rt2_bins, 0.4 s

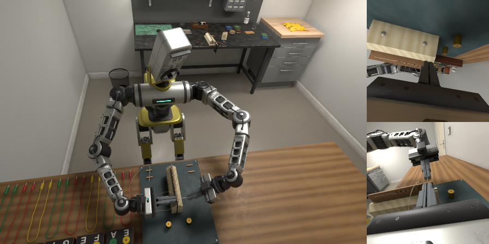R 570 -23 954, 2 100 -8, 100 -2 0, 1. L 571 53 956, -2 -82 -57, 100 -2 0, 1. Base. Camera 915 -106 1808, -67 19 -72, 20 98 7

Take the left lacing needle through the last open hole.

0 128 128 128 128 128 128 255 128 128 128 128 128 128 240 128 128 128
